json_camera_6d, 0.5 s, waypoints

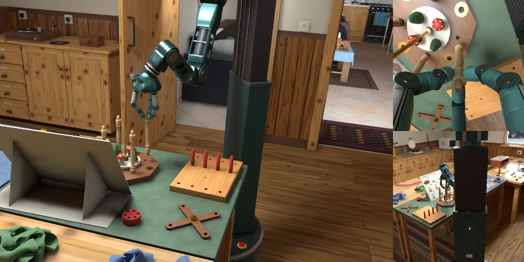R -180 -60 1439, -5 92 38, 97 -5 23, 14, tips 0 -15 151, 14 8 151, -14 8 151. Base. Camera 1502, 5 -92 -38
{"arm": {"position": [-0.180, -0.060, 1.439], "rotation": [-0.230, -0.380, 0.896, 0.972, -0.047, 0.230], "gripper": 0.014, "thumb": [0.000, -0.015, 0.151], "index": [0.014, 0.008, 0.151], "middle": [-0.014, 0.008, 0.151]}, "base": [0.000, 0.000, 0.000]}

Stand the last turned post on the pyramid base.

{"arm": {"position": [-0.191, -0.046, 1.453], "rotation": [-0.220, -0.387, 0.895, 0.974, -0.036, 0.224], "gripper": 0.000, "thumb": [0.000, -0.002, 0.145], "index": [-0.003, -0.002, 0.141], "middle": [0.004, -0.002, 0.141]}, "base": [0.000, 0.000, 0.000]}
